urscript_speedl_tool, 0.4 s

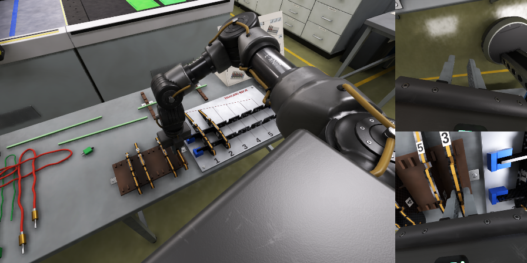R -81 631 397, 0 100 0, 88 0 47, 12. L -547 551 -111, 0 100 0, 99 0 13, 26. Base. Camera 1523, 0 79 61, 100 0 0

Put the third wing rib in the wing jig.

speedl(in_tool([0.005, 0.136, -0.115, 0.00, 0.00, 0.00]), a=5) # right
rq_move(255) # right
speedl(in_tool([0.000, 0.000, 0.000, 0.00, 0.00, 0.00]), a=5) # left
rq_move(194) # left
set_base([0.000, 0.000, 0.000])
